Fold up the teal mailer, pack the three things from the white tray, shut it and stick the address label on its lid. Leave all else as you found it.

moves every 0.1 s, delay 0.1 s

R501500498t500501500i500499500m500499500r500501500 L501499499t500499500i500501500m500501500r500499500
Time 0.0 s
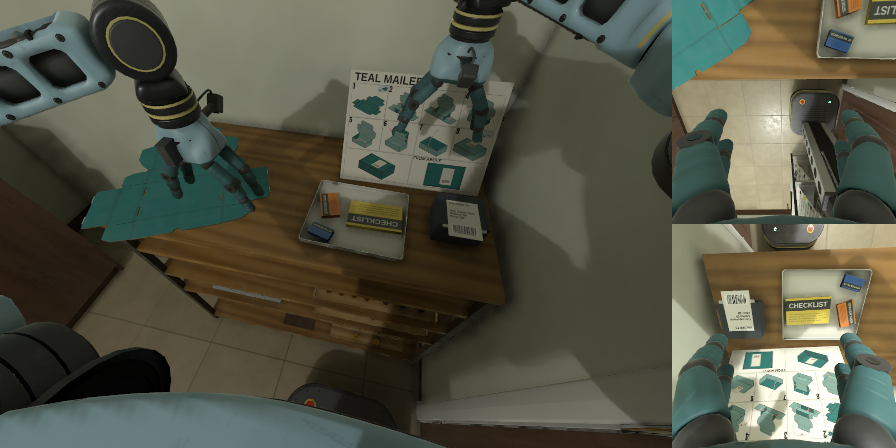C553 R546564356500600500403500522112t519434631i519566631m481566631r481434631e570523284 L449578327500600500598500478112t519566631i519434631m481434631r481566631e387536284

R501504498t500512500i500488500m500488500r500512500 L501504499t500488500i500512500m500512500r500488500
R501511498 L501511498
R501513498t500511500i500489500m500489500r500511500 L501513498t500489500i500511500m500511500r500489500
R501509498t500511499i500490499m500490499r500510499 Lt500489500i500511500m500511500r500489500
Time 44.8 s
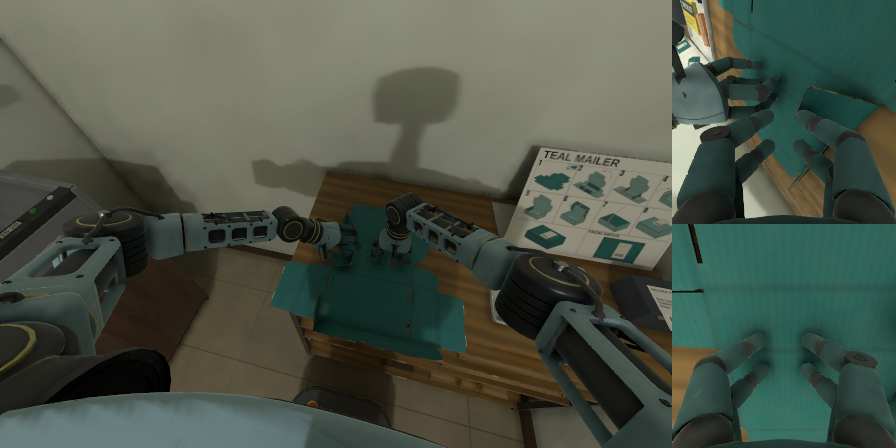C553 R540668347500600499402500522036t518474631i519526631m481526631r481475631e570584284 L509651350570569520431572493022t518520631i519482631m481482631r481518631e412582303

R509477482504500499500t500505500 L506494485498508517500
R518474467507500499500t500505500i500495500m500496500r500504500 L510507478499509521500t500501500i500497500
R525480452509500498500i500495500m500496500r500504500 L511509475499510522500r500501500
R529487443510500498500t500501500i500499500m500498500r500501500 L511510474499510522500
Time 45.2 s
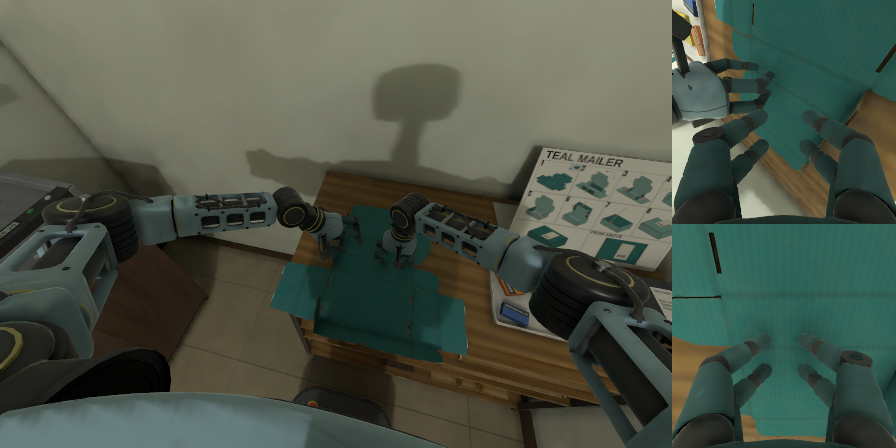C553 R542662341501600504402500522026t518480631i519522631m481522631r481479631e583580280 L509646346560579514420560497035t518526631i519475631m481475631r481525631e412576304

R529490442511500498500t500510497i500486495m500486496r500513496 L511511475498510522500
R529492442510500498500t500501500i500499500m500498500r500501500 L511513477498509522500
R529492443510501498500m500500501 L510513477498509522500
R530492442510501498500 L510513477499509522500
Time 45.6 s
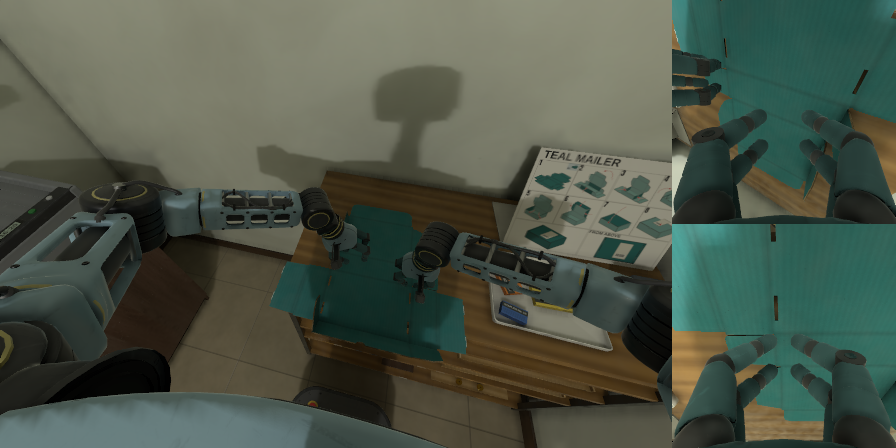C553 R552658324504598517402500521011t518486630i519513629m481514629r481486629e604577268 L512650339539592506408538506034t518525631i519475631m481474631r481526631e422575310

R530493442510501497500 L510512477499510521500
R529493441510500497500t500499500 L510513478499509520500e545498507
R524493450509500498500 L509520480499508518500
R514495468 L507531484499506515500
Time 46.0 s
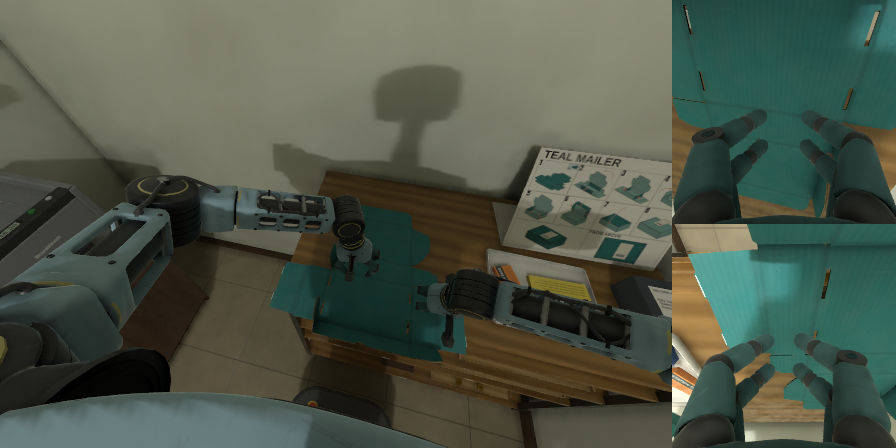C553 R562656305507595529402500522019t518483631i519518631m481517631r481482631e618574250 L515655331515599501402515516034t518525631i519475631m481474631r481526631e436575313

L504539488499504510500
L501539493500502505500
L499530497500501502500
L499516499
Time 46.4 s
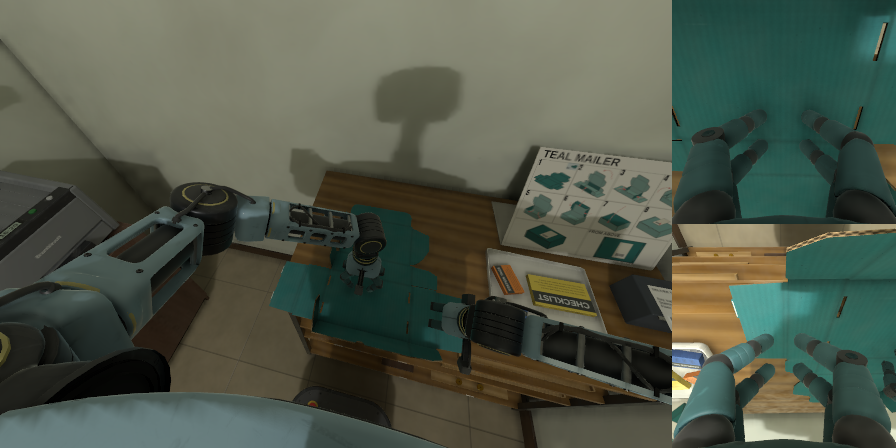C553 R566654298507594534402499522020t518482631i519518631m481518631r481482631e621572243 L516666327500600499402501522034t518525631i519475631m481474631r481526631e447580312

hold
hold
Lm500500501
Lt501501501r500500501
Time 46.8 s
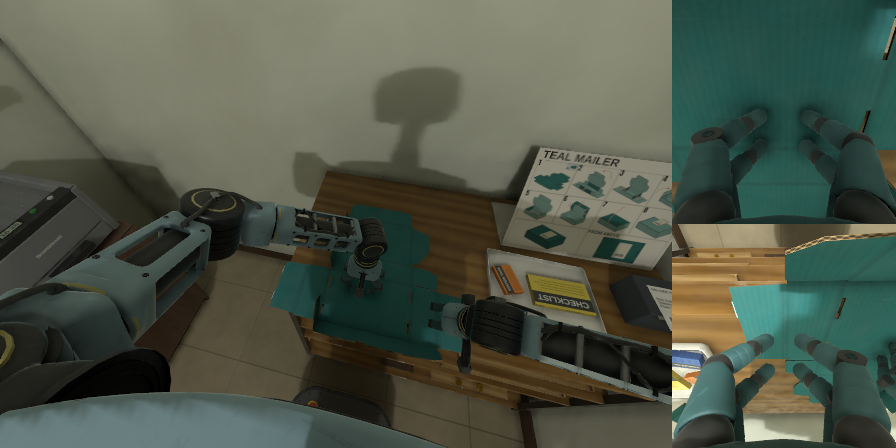C553 R566655298507594534402499522020t518482631i519518631m481518631r481482631e622572243 L517668328499600500403499522034t518525631i519475631m481475630r481526631e450581312

Li500499501
Lm500499501
R499500501 L498509499
R498500502
Lt501500500i500498501
hold
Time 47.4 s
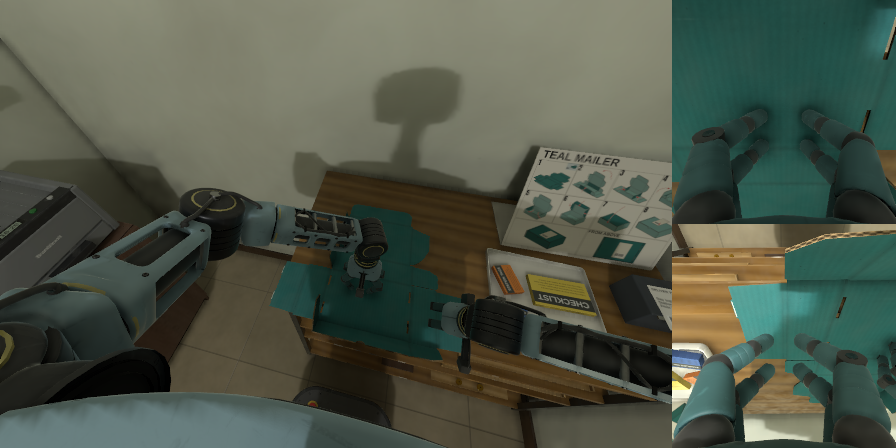C553 R566655299507594534402499522020t518482631i519518631m481518631r481482631e621572244 L517668328499600500403499522034t518526631i519475631m481475631r481526631e450581312

Lm500498501
hold
R500500499
R506506485503500499500e504497488 Lt500500501i500497501
R514514465506500498500
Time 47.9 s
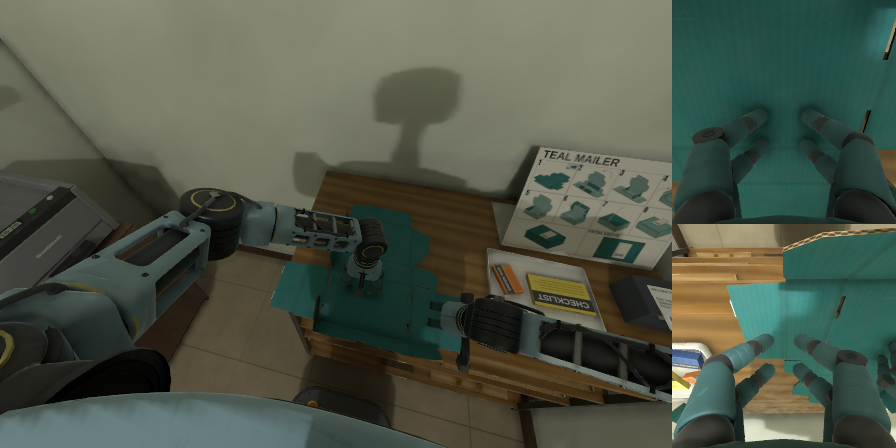C553 R566654299507594534402499522020t518482631i519518631m481518631r481482631e621572244 L517668328500600500403500522034t519525631i519475631m481475631r481526631e450581312

R521520449510500497500 Lm500498501
R524522442513500497500 Lt500501501
R514523443515500496500 Lm500498501r500500501
R498524446515500496500
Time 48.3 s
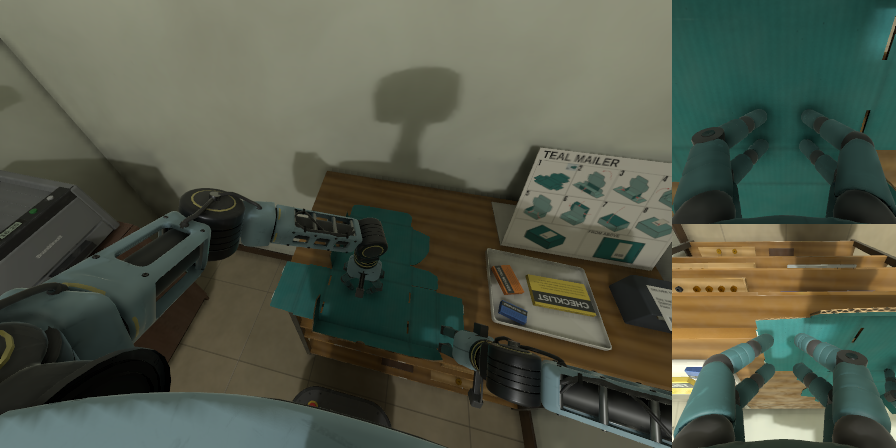C553 R572660285510590543403500522020t518482631i519518631m481518631r481482631e624571232 L517668328500600500403500522034t519525631i519475631m481475631r481525631e450581312

R476521462513500497500
R460516484509499498500e483540519 Li500497501
R462510510e483535528 Lm500497501
R477506527501500500500e487521527
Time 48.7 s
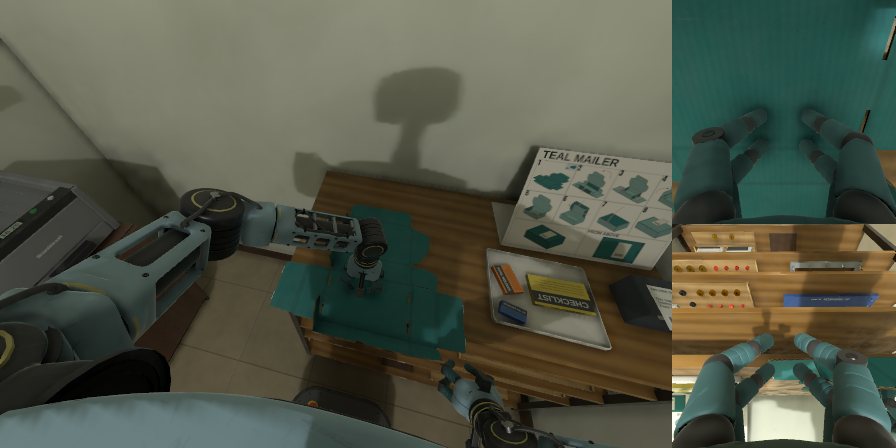C553 R568668271513582556403500522020t518482631i519518631m481518631r481482631e622579228 L517668328499600500403499522034t519525631i519475631m481475631r481525631e450581312

R491499538496500501500e495504523
R497491542490500502500e500492523 Li500497501
R496483542484500504500 Lt500502500
R492478541480500505500
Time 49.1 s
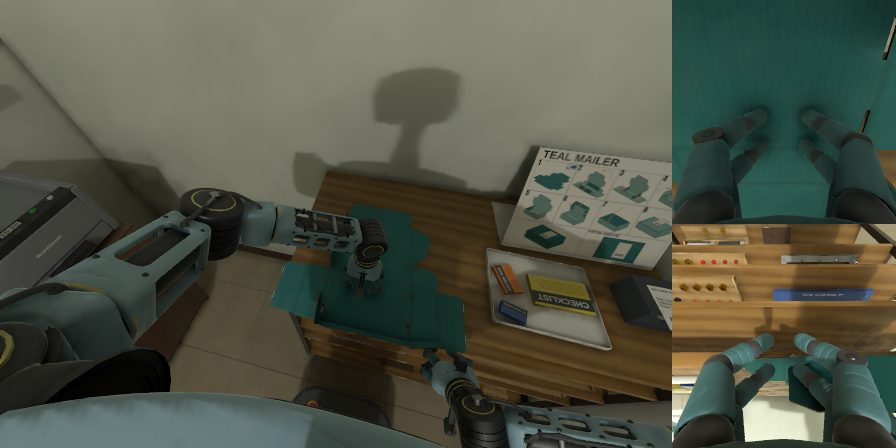C553 R562668281513583554402500522020t518482631i519518631m481518631r481482631e619583237 L517668328499600500403499522034t519525631i519475631m481475631r481525631e450581312

R487478540478500506500m500501500 Li500496501
R484482540477500506500
R480489540476500506500m500502500
R477495540476500506500i500501500
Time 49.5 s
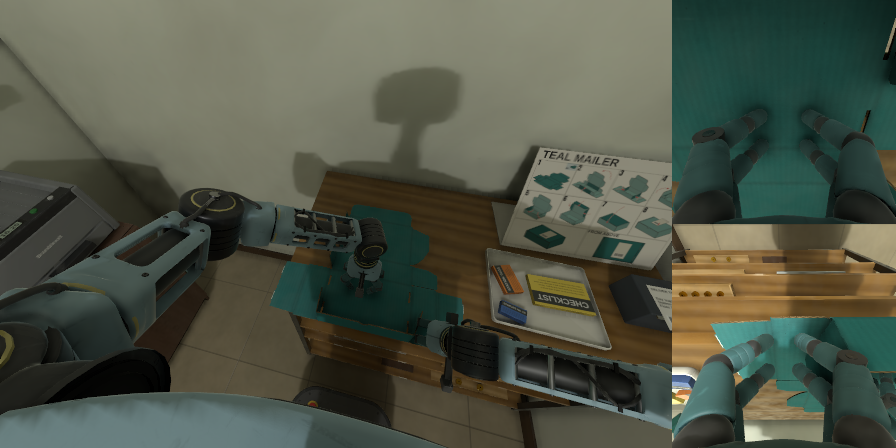C553 R559662294508594533403500522019t518482631i519517631m481517631r481482631e618579247 L517668328500600500403500522034t519526631i519475631m481475631r481526631e450581312

R469500534478500505500i500504501m500501500 Lm500496501
R464502524482500504500i500504501
R462505508488500503500i500504501 Lt499501501i500494501m500495501
R463509494493500502500e476511521
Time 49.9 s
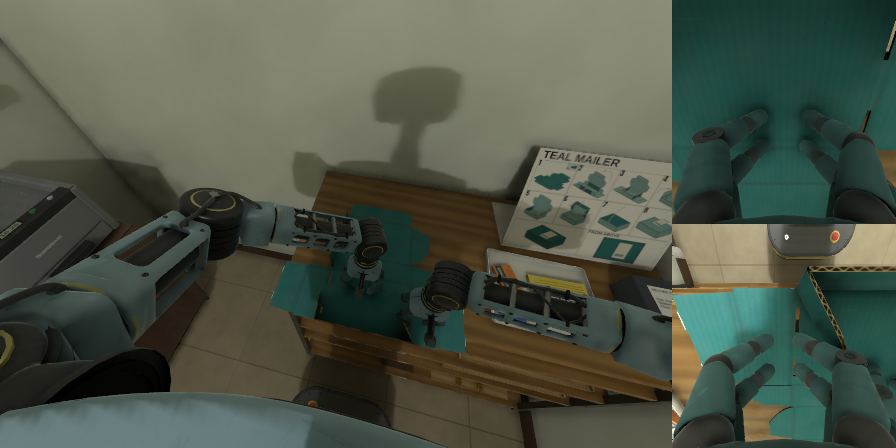C553 R550661304502600507402500522019t518482631i519517631m481518631r481482631e609580262 L517668327500600500403500523034t519526631i519475631m481475631r481526631e450581312

R467512480498500501500i500502500
R472513471502500500500
R481510474
R490505484
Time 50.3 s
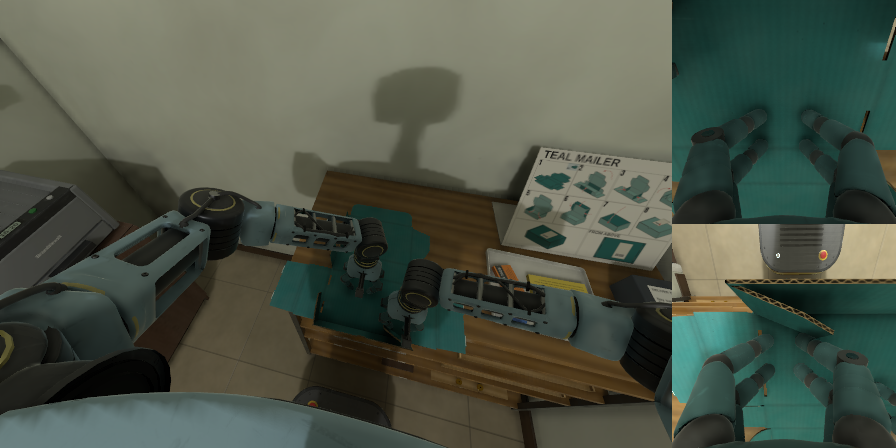C553 R538665300501600502402500522021t518482631i519519631m481518631r481482631e602584267 L517668327500600500403500522034t519525631i519475631m481474631r481525631e450581312

R498489495500500500500
R503470502 Lr500501501
R504453507501500500500
R504449507501500499500i500502501 Lt500503501
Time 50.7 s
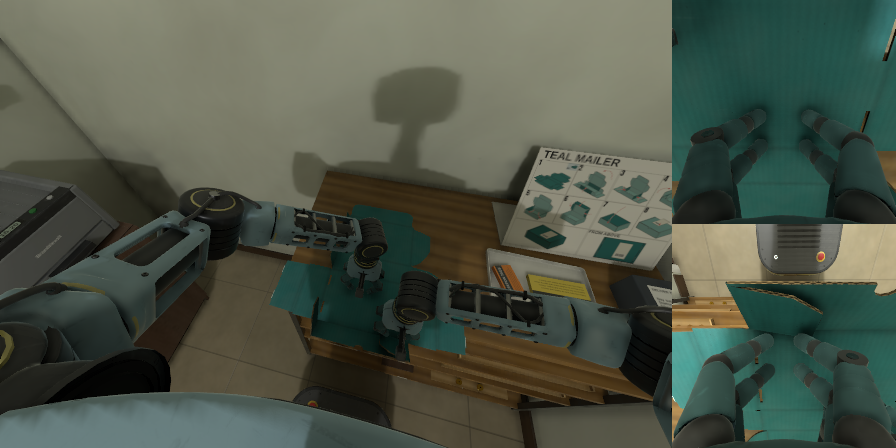C553 R536662297500600504402500522020t518482631i519518631m481518631r481482631e603584266 L517668327500600500403500522035t518525631i519474631m481474631r481525631e450581312

R496463493504500499500i500500501 Li500496501
R487483474507500498500i500499500e500498501
R479502457510500497500 Lr500502501
R475512451512500497500
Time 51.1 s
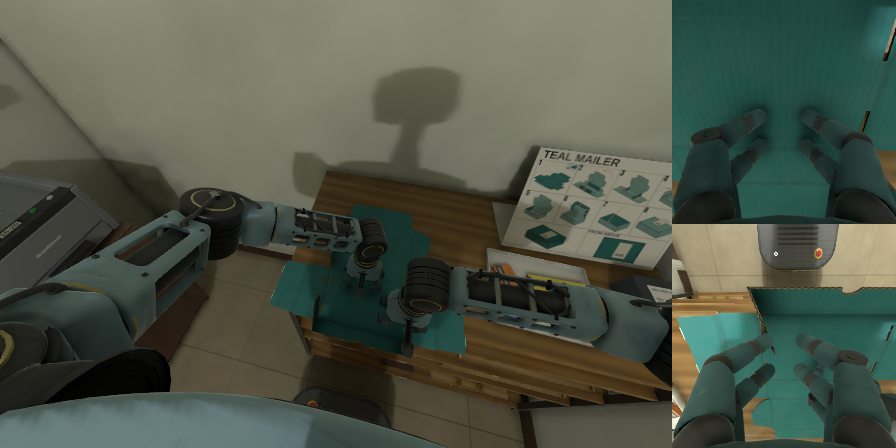C553 R535648295501600508402499522021t518482631i519519632m481518631r481482631e606579267 L517668327499600500403499523035t518525631i519474631m481474631r481525631e450581312

R479524462510500498500 Lm500497501
R485537479506500499500
R494536501 Lt500503501
R501523518
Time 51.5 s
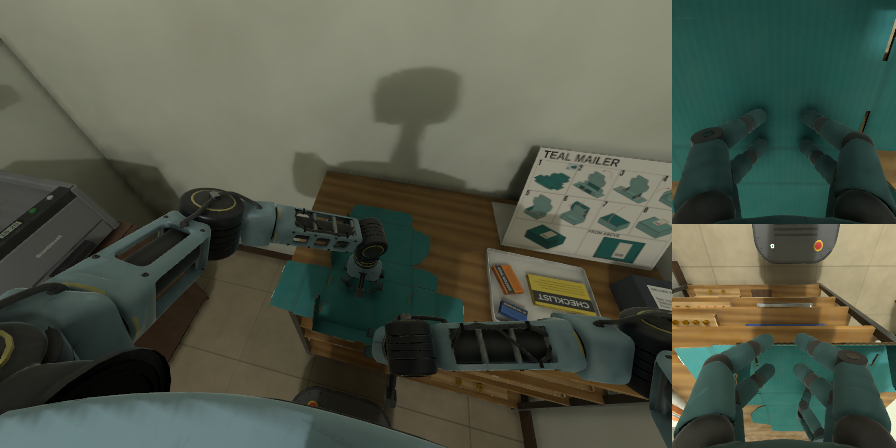C553 R528655282504598520402500522020t518482631i519519631m481518631r481482631e601587266 L517668328499600500403499523035t518525631i519474631m481474631r481525631e450581312

R506504528500500500500
R508491531 Lr500502501
R507480524499500500500 Lm500497502
R506472514497500501500e508482506 Li500497502
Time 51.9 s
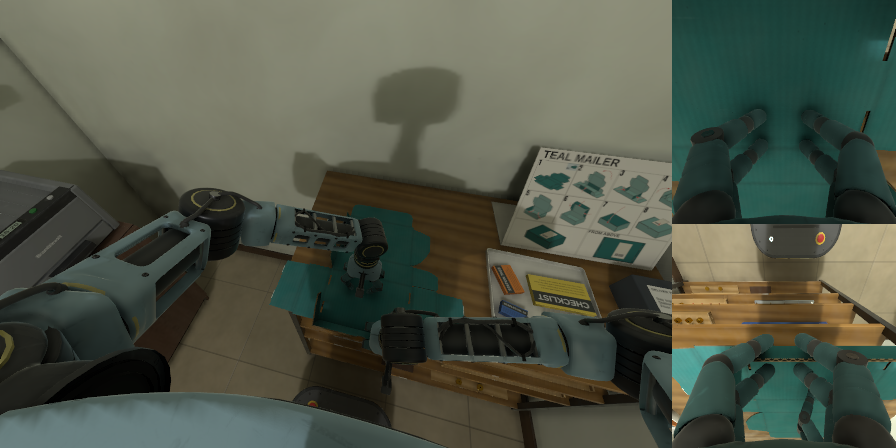C553 R529660289505598521402500522020t518482631i519519631m481518631r481482631e600587267 L517668328499600500403499523035t518525631i519474631m481474631r481525631e450581312

R504466504495500501500e509481505 Lt500503501
R504465500495500502500e509481503 Li500497501r500502501
R514474510496502504500 Lm500496501
R527487525499505507500
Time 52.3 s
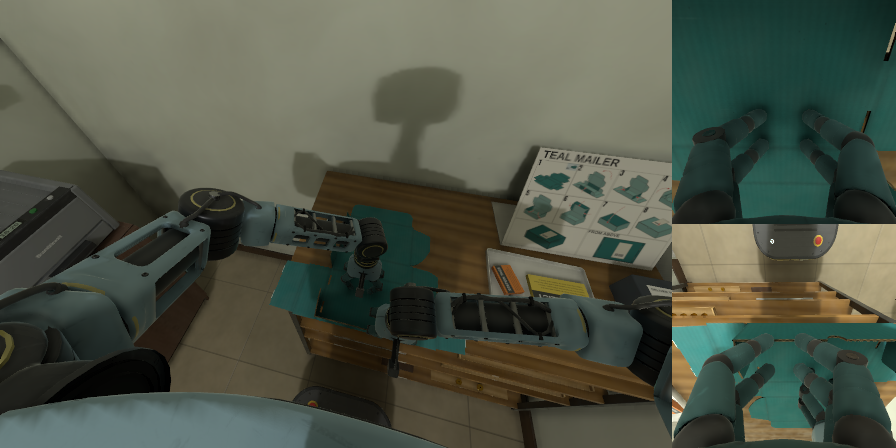C553 R531650292503599516403500522020t518482631i519519631m481518631r481482631e602581269 L517668328500600500403500523036t518526631i519474632m481475632r481526631e450581312

R539499538501508510500
R545504544503509511500 Lt500504500i500495500m500494500r500504500
R547506546504509512500 L498498502t500508500i500492500m500490500r500507500
R547506546504509512500 L498483506t500509500i500491500m500489500r500508500
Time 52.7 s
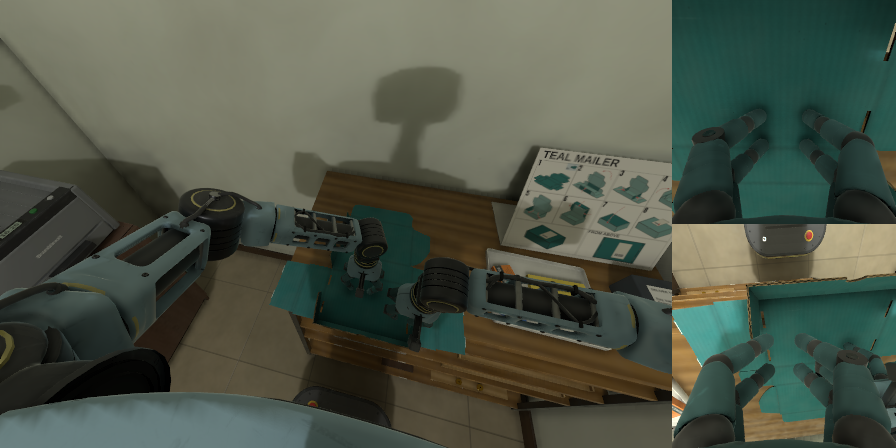C553 R541647302495599516405490529020t518482631i519519631m481518631r481482631e611576262 L517668328500600500403500523036t518526631i519474631m481475631r481526631e450581312

R546505546504510512500 L499477519i500491501m500489501r500508501
R544505545505510511500 L500479533t500499500i500499500m500498500r500502500
R540506545506510511500 L499490545i500503500m500503500r500498500
R537508547508509510500 L500497551t500498500i500503500m500502500
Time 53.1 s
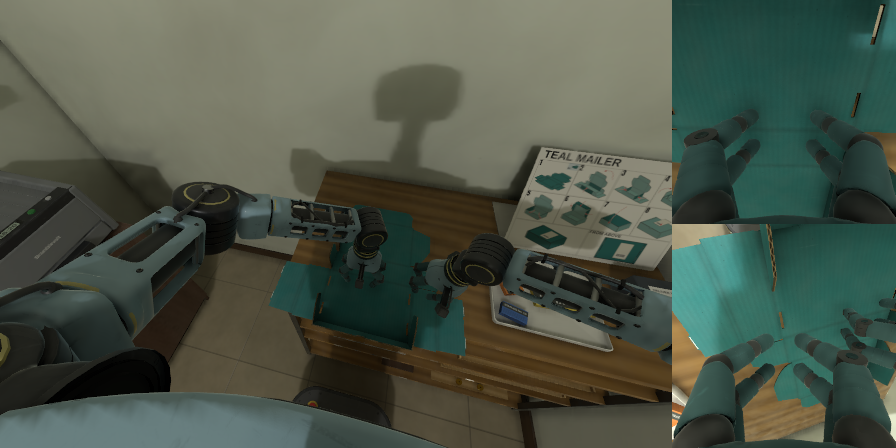C553 R556649318483596521411475539020t518482631i519519631m481518631r481482631e616573253 L516663332500600499403500522052t518534631i519466632m481465632r481533631e448578312

R533510551510510509500e495505506 L500506547t500495500i500505500m500505500r500495500
R529512554511510508500e490508512 L500515539t500495500i500506500m500505500r500495500
R526513555512510507500e486511516 L499521525t500495500m500506500r500495500
R525514555512510507500e482515518 L498523511i500504499m500503499r500497499
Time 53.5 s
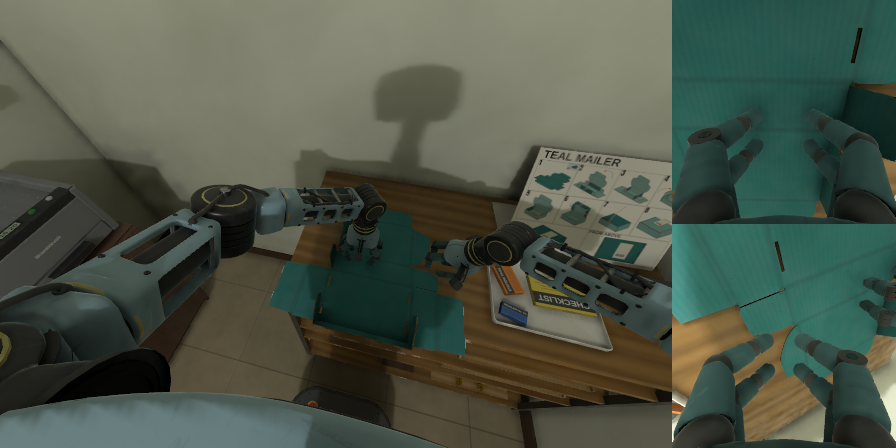C553 R568652336474591532420461546020t518482631i519519631m481518631r481482631e615575254 L517664348500600498403500522042t518529631i519471632m481470632r481529631e457579310

R524514554513510507500 L498518502t500492498i500511497m500511497r500489497
R524513554513510507500 Lt500499500i500501500m500502500r500499500
R518511543510507505500 Lm500502500
R510508526 Li500496501m500500501
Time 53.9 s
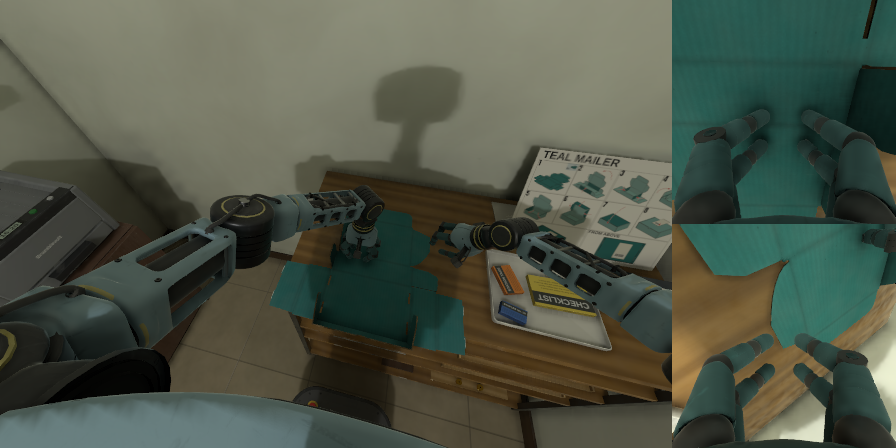C553 R577656356471583547429448548020t518482631i519519631m481518631r481482631e609580261 L517668353500600499403500522030t518525630i519479630m481475630r481522630e463582309

L499509499i500495501r500504501
R499502502501501500500 Lm500499501
Li500494501r500505502
Li500494501
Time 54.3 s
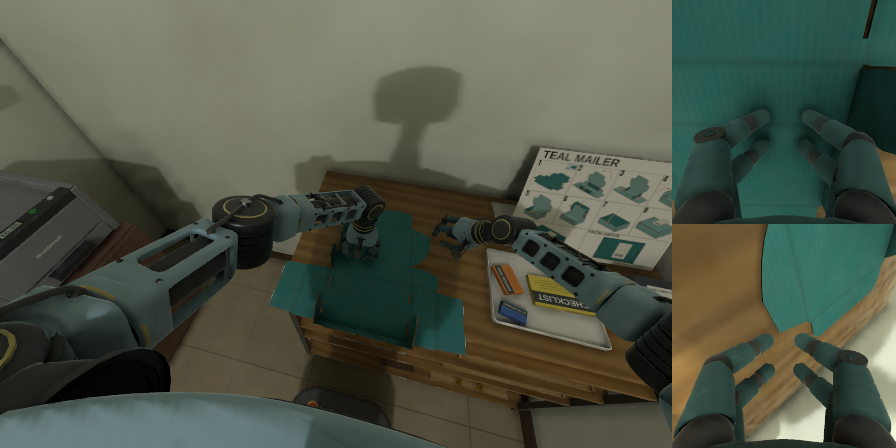C553 R580658362471580552432444548020t518482631i519519631m481518631r481482631e605583264 L517668353499600499403500523032t518526631i519477630m481476630r481523630e464582309

R497507501 Li500494501m500498502r500506502
R495515501500501500500 L499510499i500494501
R494523501 Lm500497502r500506502
R493526501 L498511499r500507502
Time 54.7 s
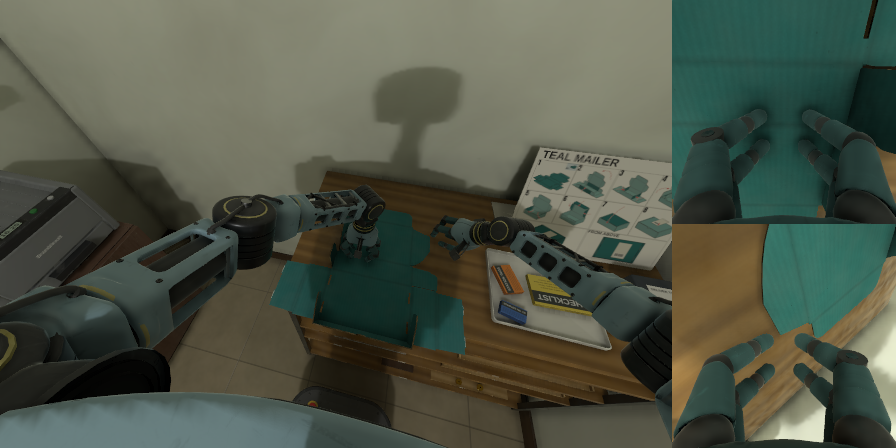C553 R580660363471580553433444548020t518482631i519519631m481518631r481482631e604584265 L517668353500600500403500523036t518526631i519474631m481476631r481524631e464582309

R492521502500501500500 Lm500496502
R488513503 Lm500495501
R486506504 Lt501498501i500498501
R484504505t500496501 Lm500494501r500508501
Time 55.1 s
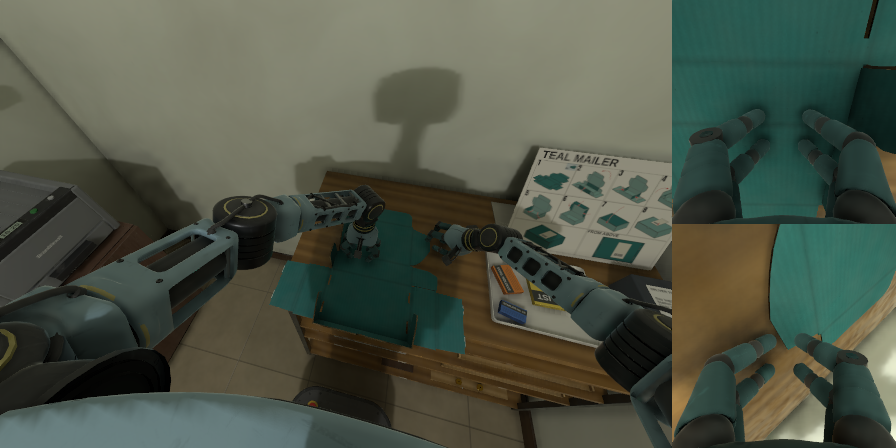C552 R577666363471579553434443548017t518486630i519519631m481518631r481482631e599588267 L517668353500600500403500523037t518526631i519473631m481477631r481524631e464582309

R487503504t501494502
R489503503t501494502 Li500499501
R490501503t501495503 Lm500494501r500506501
R490498502 Lt500498500i500500501m500493501
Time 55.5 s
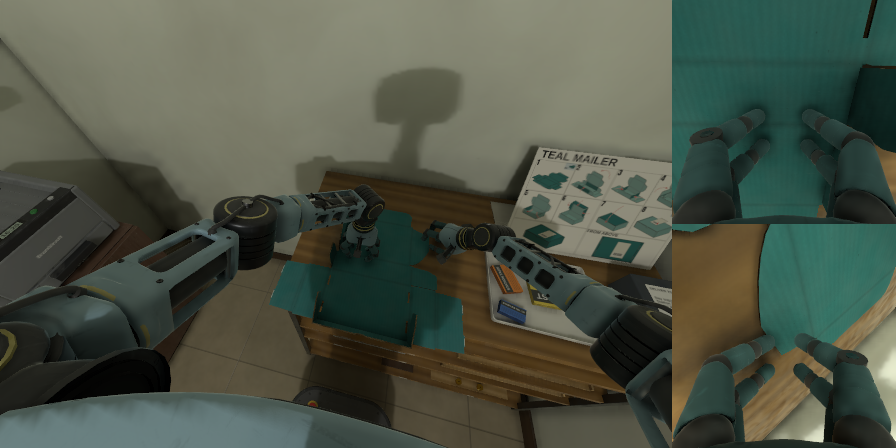C552 R574666364472580553433444549019t518483630i519519631m481518631r481482631e598588268 L516668354499600500403499523037t519526631i519473631m481476631r481527631e464582309

R491496502t502497502 Lr500504501
R492496502t502499501
R492494501 Lt500497500m500494501r500503501
R492490501501500502500t503504499e506494499 L498512499
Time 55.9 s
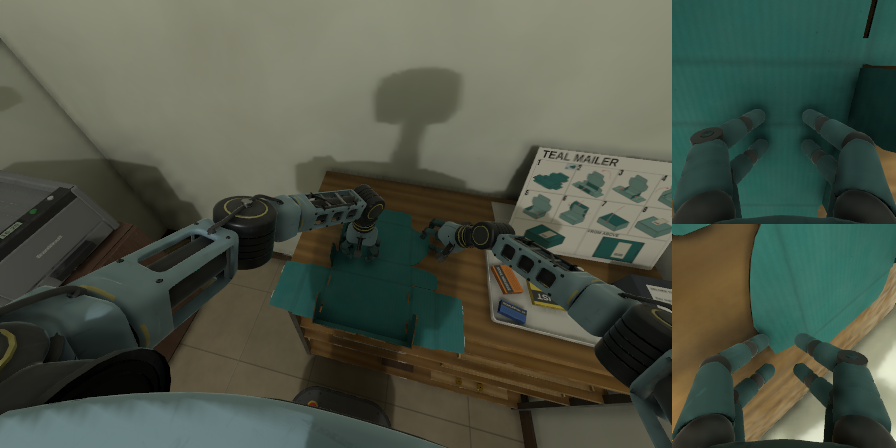C553 R573664364472580553433444548026t517476633i519519631m481518631r481482631e599587268 L516668353499600499403500523037t519526631i519473631m481475631r481528631e463582309

R490486501503500504500t503507499e508494497 Li500501500r500502501
R487483502504499505500t503510498
R482482502504499506500t503512497
R476481504505498507500t503515496 Li500502501r500501501
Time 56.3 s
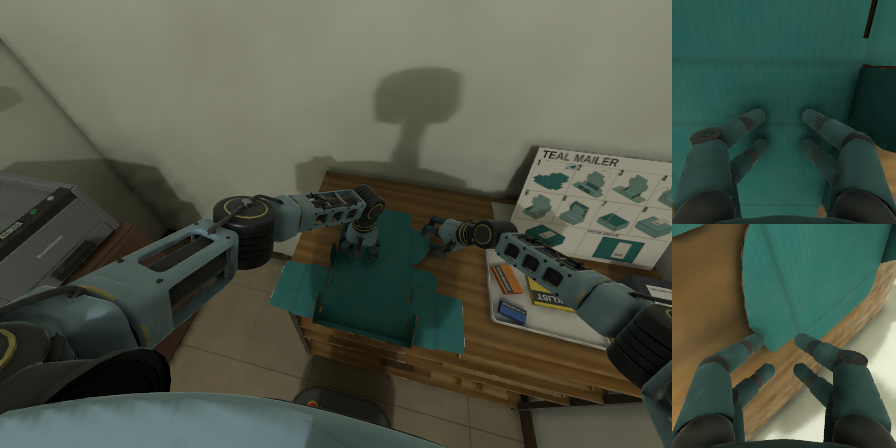C553 R572660365470578555433441546030t518472634i519519631m481518631r481482631e601585267 L516668353499600499403499523037t519526631i519473631m481474631r481528631e463582309

R469484505505498508500t503516496 Lt500496500m500494502
R464490507506498509500t503516496 Lr500500501
R463499508505499508500t502510498 Lr500499501
R467504509504499506500t501503499 Li500502500
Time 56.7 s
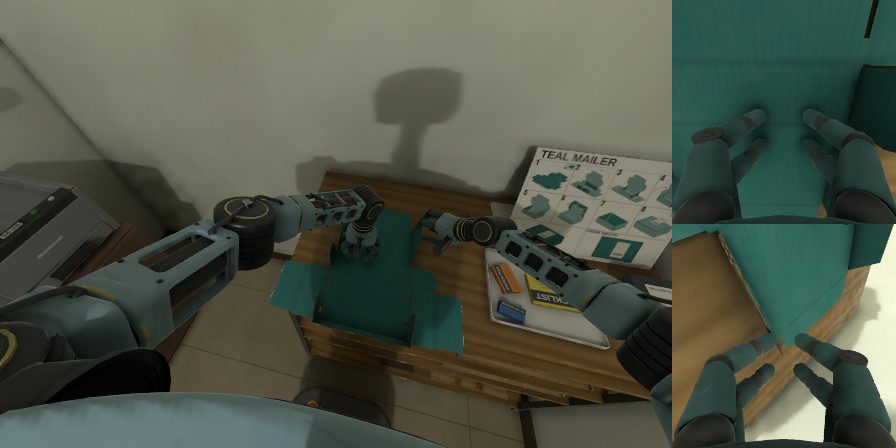C552 R565654366464572559437435541015t520488629i519519631m481518631r481482631e602585267 L516668354499600500403500522037t519526632i519473631m481473631r481528631e463582309

R472510507503500504500t500501500 Lm500497501r500500501
R477518506t500499500 Li500504500
R479526506t499497501 Li500505500m500498501r500500501
R482530506t500495502 Lt500497499i500505499
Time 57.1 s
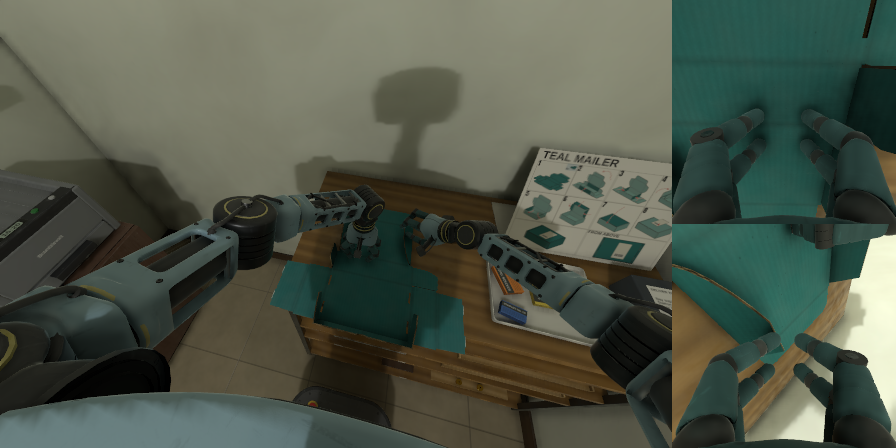C552 R555656368459568561440430538013t520490629i519519631m481518631r481482631e598588268 L517668353500600500403500523037t519525631i519472632m481472632r481526631e464582309

R487525504t500494502 Lm500499500
Rt500493502 Li500506499r500499500
R501491503t499494502 Lt500501500
R506467505t499493502e521479502 Lt500503501m500499501
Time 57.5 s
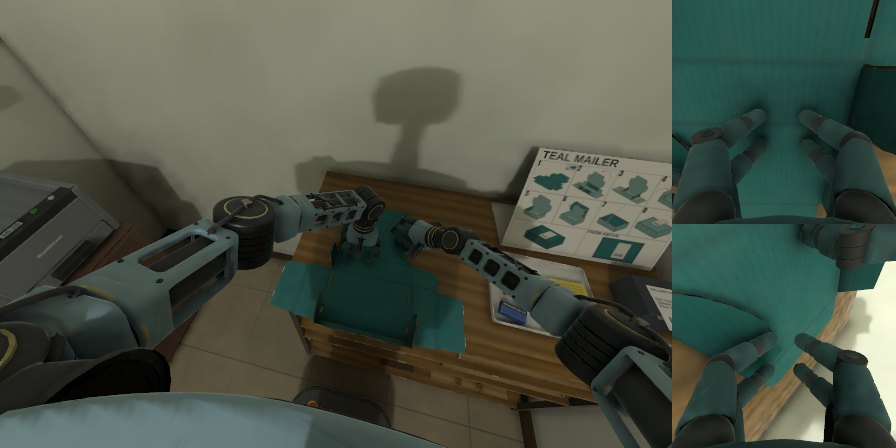C552 R551664369459567562440429538016t520487630i519519631m481518631r481482631e591593270 L517668353500600500403500522033t519523631i519474631m481473631r481528631e464582309

R512453502499499499500t499494502 Lr500497501
R516452495497499499500t499496501 Lt500503501r500496501
R521467480494498498500t499499500 Lt500504501i500504500r500495501
R526483464492497498500t500501499
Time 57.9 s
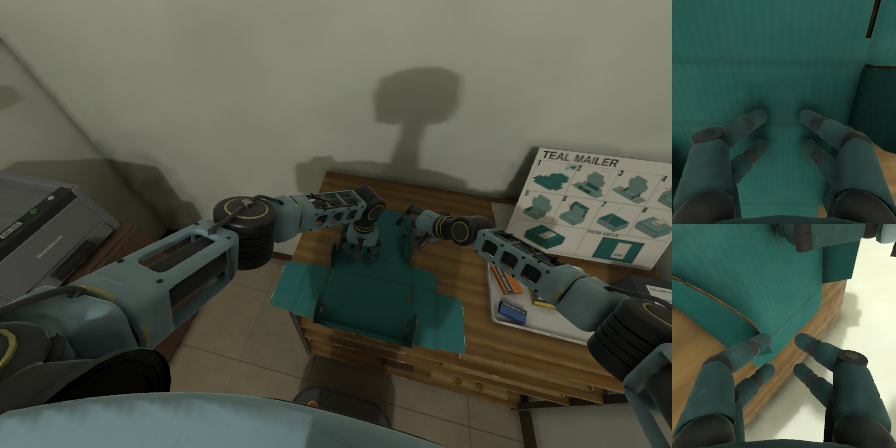C552 R554652369460568561440430538023t519480632i519519631m481518631r481482631e599585269 L517668353500600500402500522032t519523631i519475631m481474631r481528631e464582309

R530499452489496497500t500503499 Lr500494501
R532506447488495496500 Lt500505501i500503500
R532514449488495496500 Lr500493501
R531523451489496496500 Lr500493500
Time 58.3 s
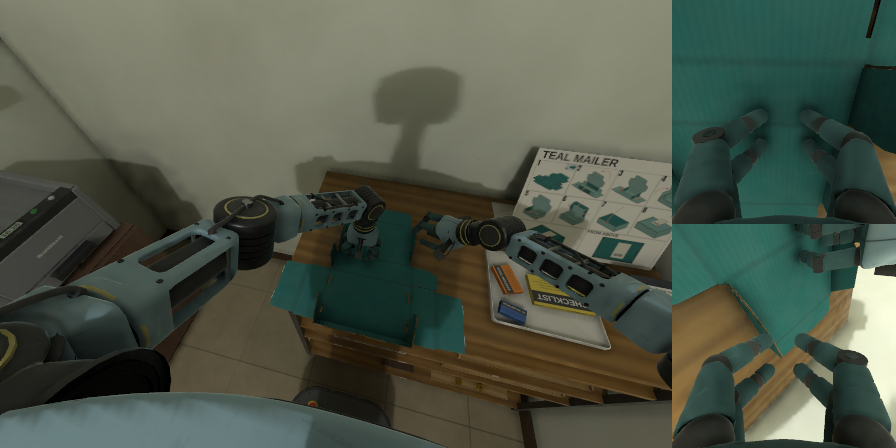C552 R563648355460575552436436543021t519481631i519519631m481518631r481482631e611580260 L517668353500600500402500522033t519524631i519475631m481474631r481528631e464582309

R530531454490497496500e515495476 Li500502500r500492500
R530536456490497495500 Lm500499500
R523529468493498496500 Lr500491500
R513518482
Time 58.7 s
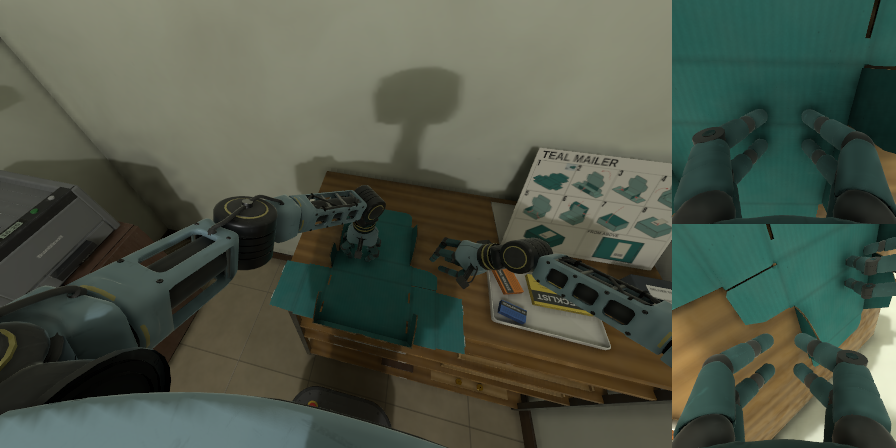C552 R574657338463583542431445547020t519482631i519519631m481518631r481482631e617578251 L517668353500600500402500522034t519526631i519475631m481474631r481528632e464582309

Li500502500r500491499
Lr500490499
Li500502500
Lr500490499
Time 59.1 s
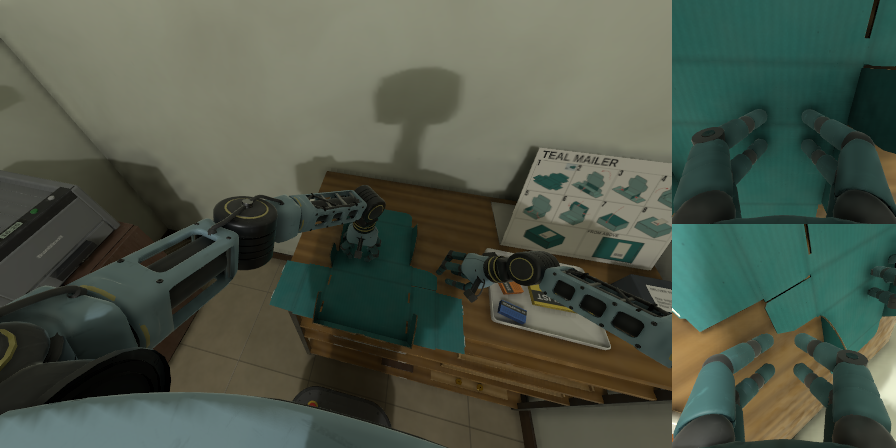C552 R578661333464585539430448548020t519482631i519519631m481518631r481482631e618578249 L517668353499600500402499522035t519526631i519475631m481473631r481527631e464582309

Lt499503500m500501500r500489499
R500501502 Li500502500
R500502503
Lr500490499
Lt501497499i500506499m500506499r500491498
Lt501492498i500513497m500513497r500486496
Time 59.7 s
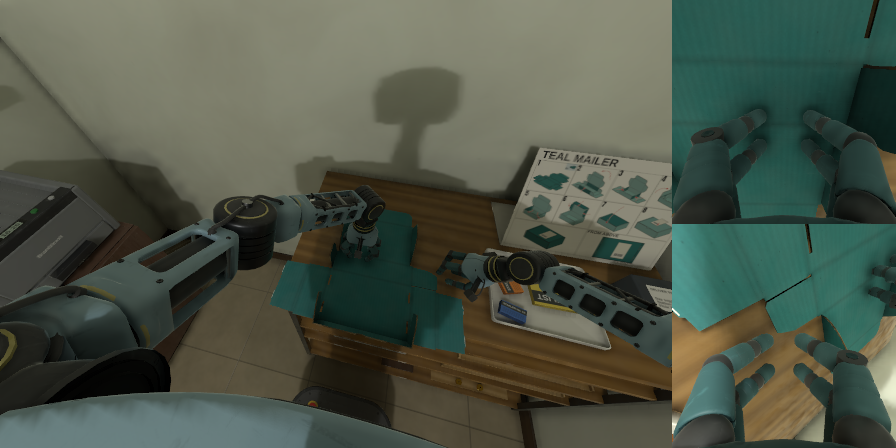C552 R578661333464585539430448548020t519482631i519519631m481518631r481482631e618578249 L517668353500600500402500522037t518527631i519474631m481473631r481527631e464582309

Lt501487497i500519494m500520494r500480494
Li500519494r500480494
R498502501 Lt500496500i500510498m500507499r500492499
R497507501 Lt499502502i500498502m500496502r500504502
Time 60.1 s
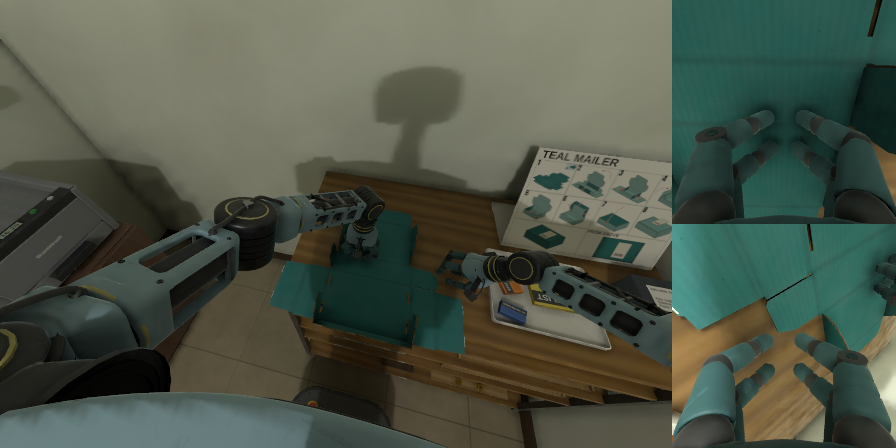C553 R578662333464585538430448549020t519482631i519519631m481518631r481482631e617578248 L516669353499600499402500522015t519517628i519487627m481488627r481512627e464582308

R497514500 Lt499505503i500491504m500491504r500509504
R497518501 Lt500506503i500491503m500489503r500510503
R495518502 Lt500506503i500490503m500489503r500510503
R492512503 Lt500506503i500491503m500490503r500510503
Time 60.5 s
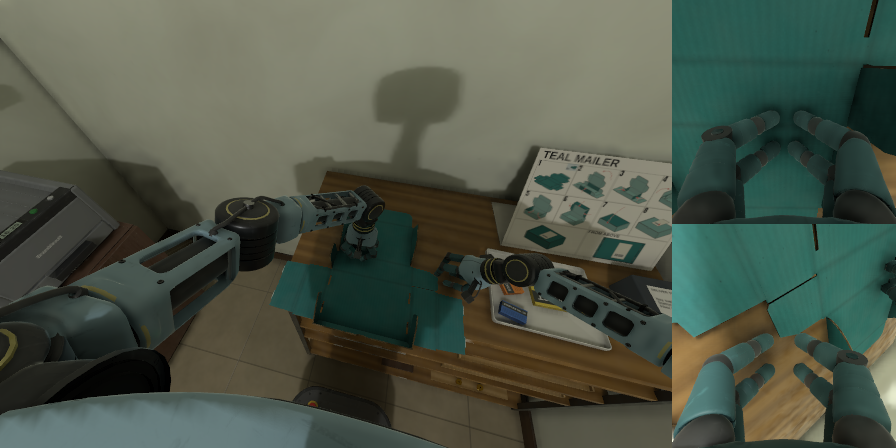C553 R577665333464585538430448548020t519482631i519519631m481518631r481482631e616580249 L517669353499600499403500522014t519517628i519487628m481488627r481513627e464582308

R487507503 Li500491503m500491503
R484504504t500495502 Lt500506502
R484504504t500494502 Li500492502m500493502r500507502
R487503504t500493503r500499501
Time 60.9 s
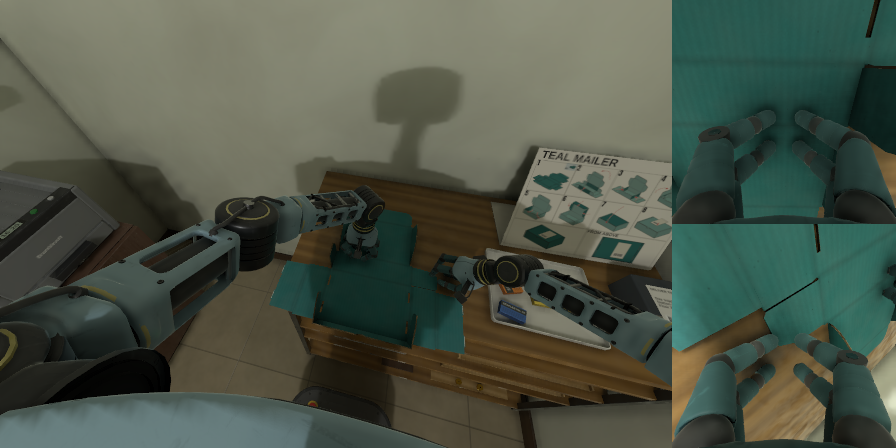C552 R574667335464585538430448549016t518486629i519519631m481518631r481483630e614582251 L517669353500600499403500522019t519519629i519484629m481483629r481517629e464582309

R489503503500500500500t501494503 Lm500493502
R490500503t501495503 Lt500505502m500493502r500506502
R490498502 Li500493502
R491496502t502497502
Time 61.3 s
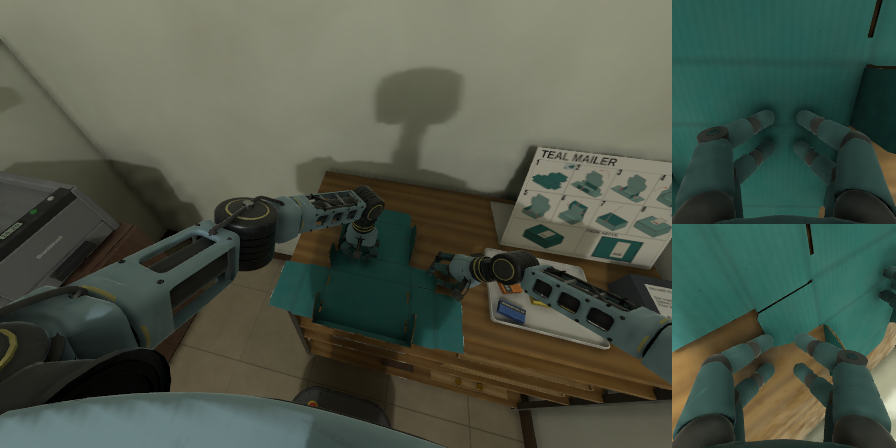C552 R572666335465586538429449548021t518481631i519519631m481518631r481481631e613581253 L516669353500600500403500522021t519520629i519482629m481482629r481518629e463582309

R492493501t502500501
R492489501502500503500t502503500
R491483501503500505500t502506499
R488478502504500506500t502509498
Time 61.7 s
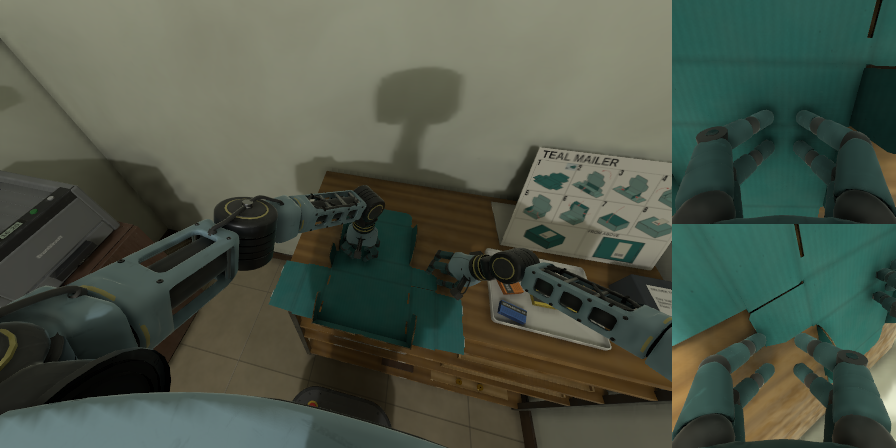C553 R571664335464585538429449548029t518473634i519519631m481518631r481481631e614580252 L517669353500600499403500522022t519520629i519482629m481482629r481518629e463582309

R484476503505500508500t502511497
R478476505506500508500t501513497 Lr500506502
R478478506506500509500t499504499
R474481506506499509500t499500500e501499500
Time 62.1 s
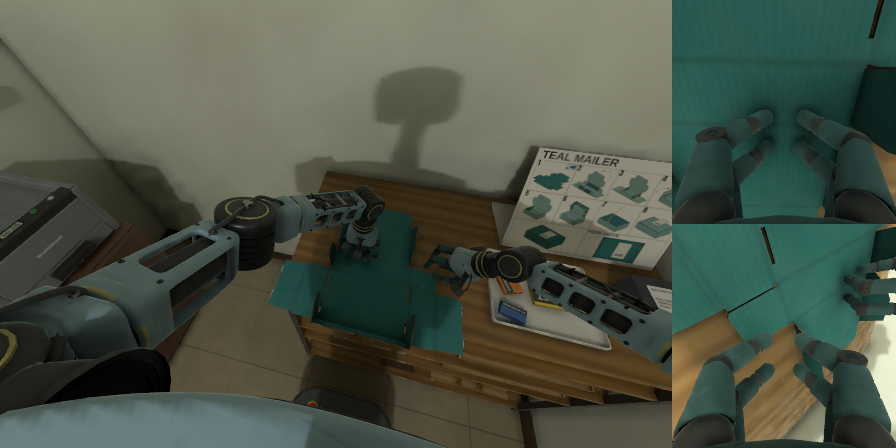C553 R567656336458580542433441545020t520483631i519519631m481518631r481481631e617579249 L517669353500600499403500522023t519520629i519481629m481481629r481518629e464582309

R471486507506499509500t499498500e498502503
R469492508506499508500e495505506
R467499508505499506500
R468506508504499504500
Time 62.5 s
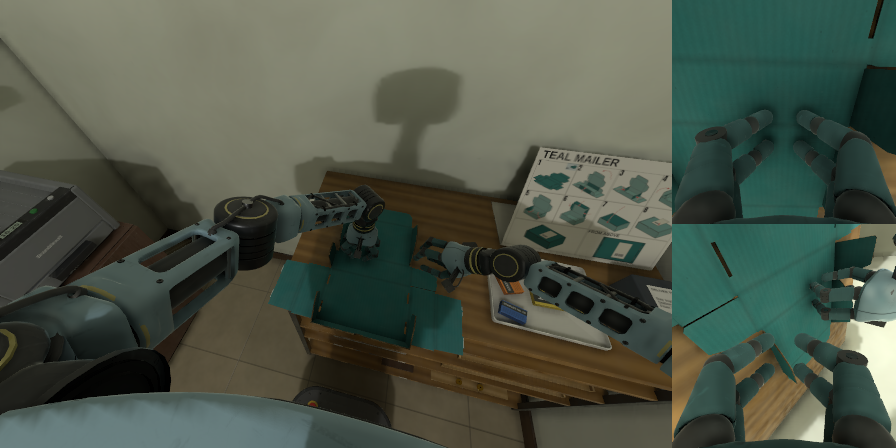C553 R558650338450573547439432540020t519483631i519519631m481518631r481481631e616579250 L517669353500600499403500522023t519520629i519481629m481481629r481518629e464582309

R470514507
R473522507
R476528506
R480532506
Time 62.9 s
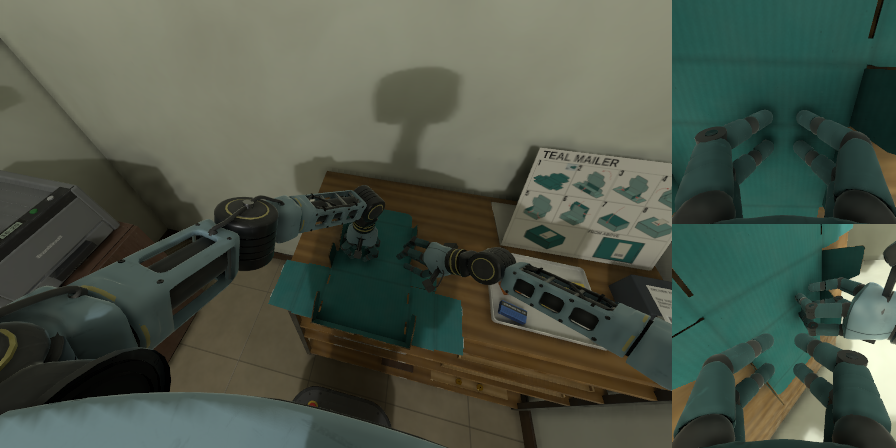C553 R548654340447569549441428537020t519482631i519519631m481518631r481481631e612584254 L517669353500600499403500522023t519520629i519481629m481481629r481518629e464582309

R484531504
R491522503
R498505501 L499505497m500494502
R507478502 L500490491t500507502i500493502m500493502r500508502
